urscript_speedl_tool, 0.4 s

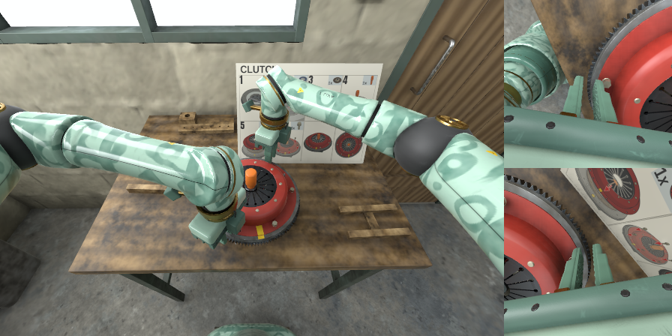R 54 432 409, 1 100 1, 48 -1 88, 15. L -58 431 173, 0 100 -1, 50 1 87, 15. Base. Head 0 50. Camera 514, 0 77 64, 100 0 0

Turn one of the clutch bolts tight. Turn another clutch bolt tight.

speedl(in_tool([-0.048, 0.023, -0.001, 0.00, 0.00, 0.00]), a=5) # right
rq_move(216) # right
speedl(in_tool([0.047, -0.023, -0.003, 0.00, 0.00, 0.00]), a=5) # left
rq_move(216) # left
set_base([0.000, 0.000, 0.000])
set_head([0.00, 0.00])
